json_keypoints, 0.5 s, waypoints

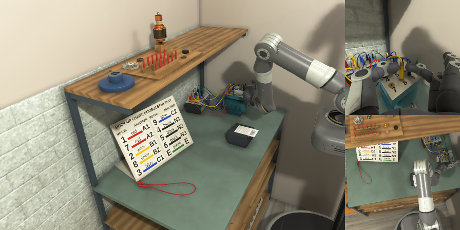R 618 -359 196, 72 -70 0, -70 -72 -1, 13, tips 0 -20 157, 30 108 170, 0 17 160, -30 109 169. Base. Camera 160 1200 910, 47 -73 -49, -86 -51 -6
{"arm": {"points": [531.8, -275.3, 196.2, 629.6, -346.8, 195.9, 606.5, -370.7, 195.7], "thumb": [0.0, -19.8, 157.1], "index": [30.3, 107.9, 169.5], "middle": [0.0, 16.8, 160.2], "ring": [-30.3, 109.1, 168.7]}, "base": [0.0, 0.0, 0.000]}

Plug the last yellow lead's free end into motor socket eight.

{"arm": {"points": [531.6, -275.4, 196.2, 624.8, -351.6, 195.9, 610.9, -366.0, 195.8], "thumb": [0.0, -12.4, 157.9], "index": [30.3, 124.2, 157.1], "middle": [0.0, 8.0, 160.3], "ring": [-30.3, 124.4, 156.8]}, "base": [0.0, 0.0, 0.001]}
